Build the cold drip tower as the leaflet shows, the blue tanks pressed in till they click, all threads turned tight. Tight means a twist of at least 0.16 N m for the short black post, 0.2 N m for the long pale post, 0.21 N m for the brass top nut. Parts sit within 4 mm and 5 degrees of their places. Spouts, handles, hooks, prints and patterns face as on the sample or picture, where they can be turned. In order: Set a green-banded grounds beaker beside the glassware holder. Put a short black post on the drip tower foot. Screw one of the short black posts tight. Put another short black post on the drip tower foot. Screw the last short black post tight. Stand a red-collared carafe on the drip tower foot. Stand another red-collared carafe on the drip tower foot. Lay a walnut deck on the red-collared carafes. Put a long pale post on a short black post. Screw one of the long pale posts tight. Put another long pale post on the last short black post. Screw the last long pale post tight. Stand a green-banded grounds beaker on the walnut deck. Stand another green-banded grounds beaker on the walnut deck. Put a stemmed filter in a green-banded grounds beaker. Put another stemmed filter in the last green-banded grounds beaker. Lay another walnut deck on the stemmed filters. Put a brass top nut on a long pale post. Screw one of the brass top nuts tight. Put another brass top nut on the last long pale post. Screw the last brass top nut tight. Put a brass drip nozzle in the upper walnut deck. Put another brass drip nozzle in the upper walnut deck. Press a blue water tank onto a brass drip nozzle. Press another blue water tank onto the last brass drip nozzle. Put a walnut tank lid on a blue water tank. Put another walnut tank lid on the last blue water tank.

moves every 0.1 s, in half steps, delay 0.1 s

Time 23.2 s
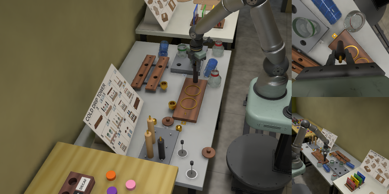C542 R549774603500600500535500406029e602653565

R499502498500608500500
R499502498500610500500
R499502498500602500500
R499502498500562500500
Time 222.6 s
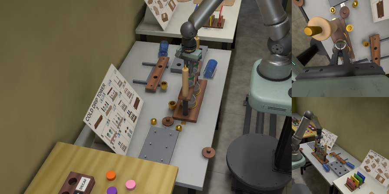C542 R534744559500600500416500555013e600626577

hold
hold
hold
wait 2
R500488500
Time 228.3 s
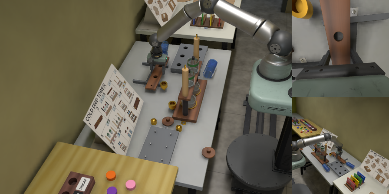C542 R496797631500600500405500531061e568684617

R503426497e522452501
R507408491
R512400486
R516398476
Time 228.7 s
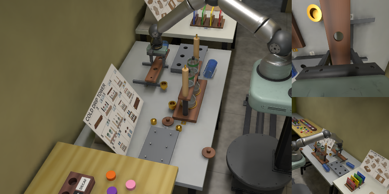C542 R498778629500600500405500531061e573671616

R521402469
R526404465
R530408459
R533412451
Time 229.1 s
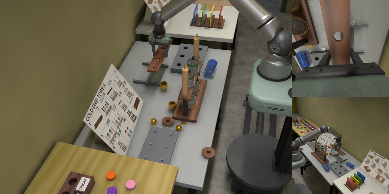C542 R503757621500600500405500531061e582654610

R538416447
R541422443
R544426440
R544430435
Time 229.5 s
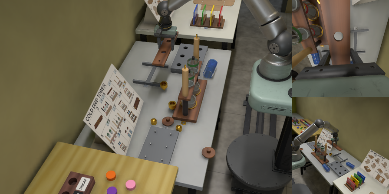C542 R512739608500600500405500532061e593639601

R546432435
R548434434
R549434433
R549434431
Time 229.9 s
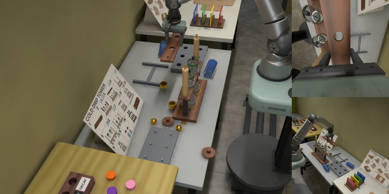C542 R523725594500600500405500532061e605627589

R549436431
R550440428
R550450428
R543478438
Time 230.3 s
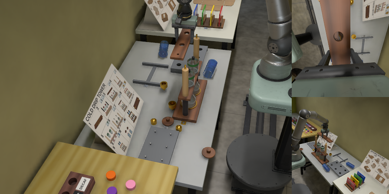C542 R534712578500600500405500532061e618619573

R531506456
R515520478
R505522491
R499514498
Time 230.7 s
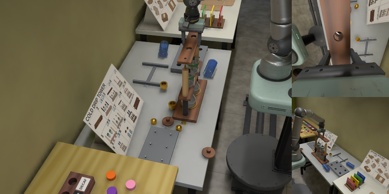C542 R538715572500600500405500531061e621618569

hold
hold
hold
R501508502
R501514502
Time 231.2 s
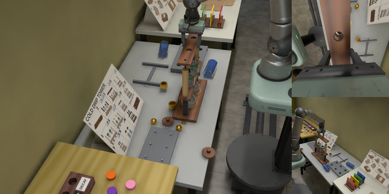C542 R538716572500600500405500532061e620618570

R499516503
R498516501
R500516500
R500516500
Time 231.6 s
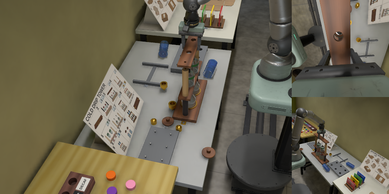C542 R538720572500600500405500532061e618619572

R500514500
R500514500e493502514
R500514500
R500514500
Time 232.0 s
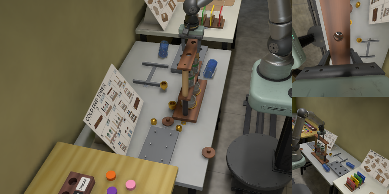C542 R538723572500600500405500531061e617620574

R500514500
R500512500
hold
hold
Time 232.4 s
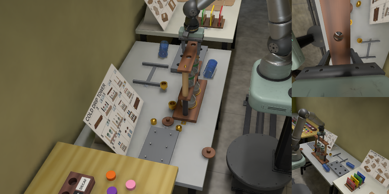C542 R538726572500600500405500532061e616620575

R500504500500500500516
hold
hold
hold
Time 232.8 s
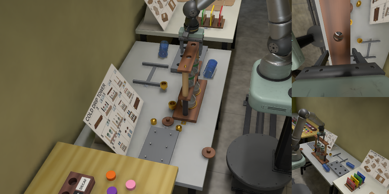C542 R538726572500600500405500532077e615620576

hold
hold
R500488500
R499470498500502500500
R493444494500506500500
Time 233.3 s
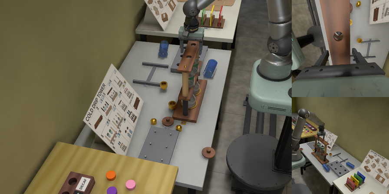C542 R538723572500600500405500532077e617619574

R483426486499510498500
R458434468499514498500
R433458451498518496500
R418492442498518496500
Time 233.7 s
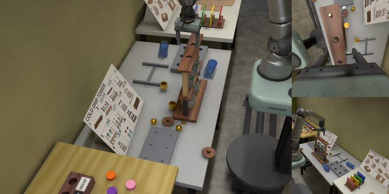C542 R529709565501600499409502542077e613620574

R415518439499514498477
R417536438499512498500
R420548441499512498500
R424556446497512499500
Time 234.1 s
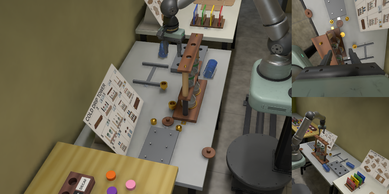C542 R511716552504600499414504551054e591630578

R427564447498512501500
R434574452498512501500
R440580456498512501500
R447588464500512500500e431566486
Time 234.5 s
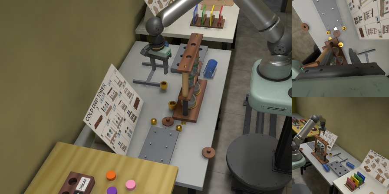C542 R496732541504600497419505559054e573644575

R456596469499512498500e437566486
R466602476497512499500e446562486
R474604481498512501500e453560487
R483606486498512501500
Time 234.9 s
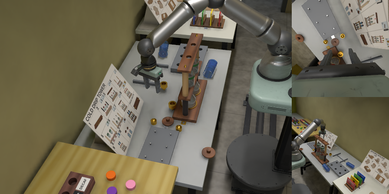C542 R488754535506600496425507566054e560658572

R488608492498510501500
R494608496498510501500
R497606499497510499500
R500594500499510498500
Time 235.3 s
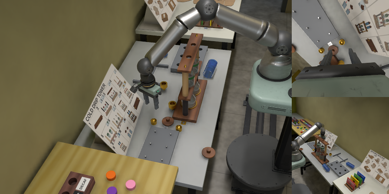C542 R487778534506600494431509572054e552671570

R500580500500508500500
R500554500
R500534500
R500516500
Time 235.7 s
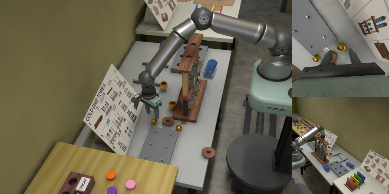C542 R487792534506600494434509574054e549679569

hold
hold
R502510499
R502522499
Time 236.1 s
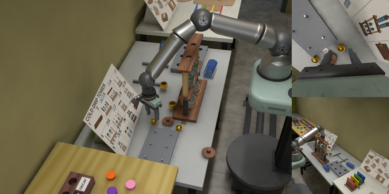C542 R487793534506600494434508574054e549680569

R500534500
R500538500
R500532500
R501522502
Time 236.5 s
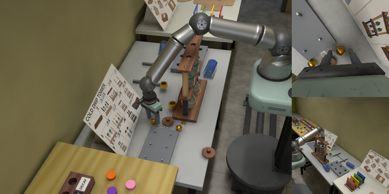C542 R487800534506600494434509574054e547685568

R500512500
R500504500
hold
R500500500500500500460
R500500500500500500460
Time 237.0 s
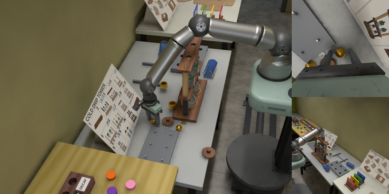C542 R487802534506600494434508574054e547686568

R500500500500500500460
R500500500500500500468
hold
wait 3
R500488500
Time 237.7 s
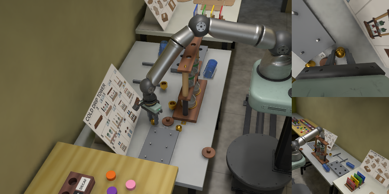C542 R487802534506600494434508574031e547686568

R500474500
R501450502500494500500
R501430508500486500500e517456519
R506412519501480502500e524442526
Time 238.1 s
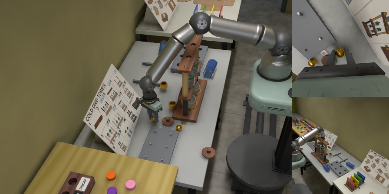C542 R487794534506600494431508572031e549679570

R510404528501478502500e530436529
R512404538503476501500e536436532
R517408549502476499500
R521416559500476500500
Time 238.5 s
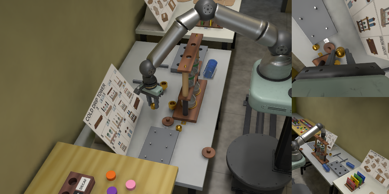C542 R489773541505600496419506559031e557665577

R522422567501476502500
R525428574501476502500
R526432576500476500500
R529434577500478500500
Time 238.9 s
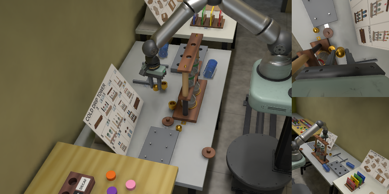C542 R495756557505600497410505543031e568653587

R533436577503478501500
R541436574503478501500
R545436570500476500500
R552434565500476500500
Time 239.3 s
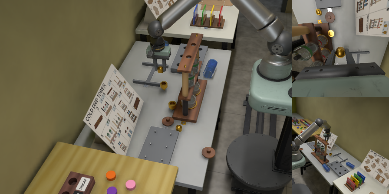C542 R503742573504600499404504527031e582643594

R554434560501478502500e575458522
R561434554501478502500
R566436552500476500500
R569436544500476500500
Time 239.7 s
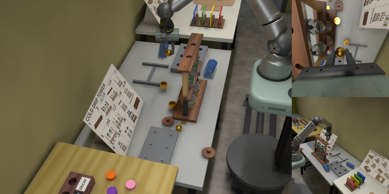C542 R516728586503600500400503509031e599633597

R572438541500478500500
R576438539500478500500
R579440536499476503500
R581448537499474503500
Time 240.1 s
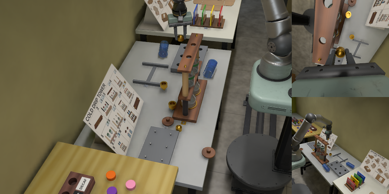C542 R532714595502600500400502491031e619623589

R579460538500472500500
R562490528500474500500
R543516519500478500500
R520526511500486500500
